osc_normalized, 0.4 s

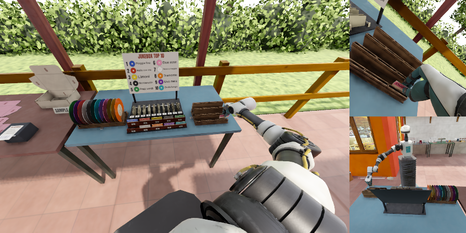R 410 -701 85, 6 -4 -100, 90 -42 8, 0, tips 15 40 124, 24 52 126, 7 53 125, -10 41 57, -22 41 51. Base. Head -32 43. Camera 77 -50 680, 60 -38 -70, -52 -85 1

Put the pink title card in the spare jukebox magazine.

[0.188, 0.406, 0.170, -0.027, 0.014, -0.061, 1.00, 0.000, 0.000, 0.000, 0.000, 0.000, 0.000, 0.000, 0.000, 0.000, 0.002, 0.011, -0.003, -0.004, 0.011, -0.009, 0.000, 0.000, 0.000, 0.000, 0.000]
